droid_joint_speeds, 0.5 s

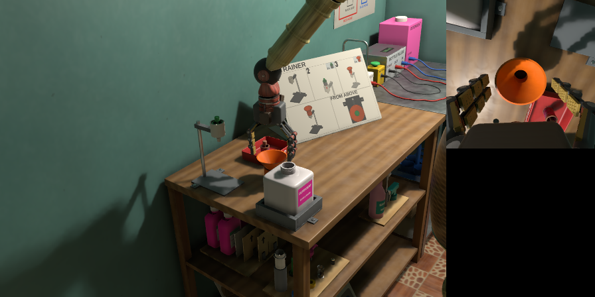R joints -19 34 32 74 0 40 -85, 643 210 85, -1 -1 -100, 97 25 -1, 117. Torso joints 251. Base. Camera -127 1242 761, 62 -65 -45, -75 -66 -9

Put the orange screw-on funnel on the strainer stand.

[0.00, 0.02, 0.00, -0.01, 0.02, 0.00, -0.04, 0.32, 0.000, 0.000, 0.000, 0.000]
